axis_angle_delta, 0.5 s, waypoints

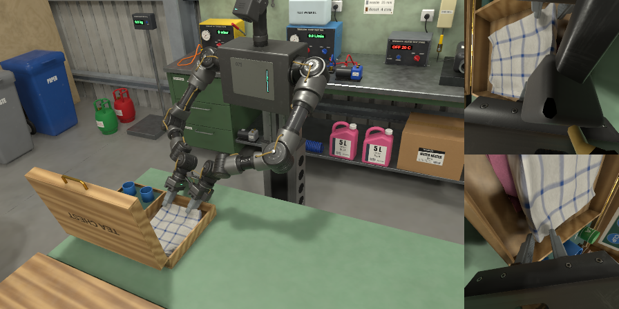R 564 -209 52, 59 -20 -78, 80 22 55, 31. L 550 -81 52, 52 -31 -80, -84 1 -54, 26. Base. Camera 1428 887 1102, -66 -53 -52, -58 81 -9

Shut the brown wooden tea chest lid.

right position: -1.6 0.6 4.0; rotation: -0.70 0.62 -0.35 0.1
left position: -1.4 0.9 4.2; rotation: 0.85 0.29 0.44 0.1
base: 0.0 0.0 0.0
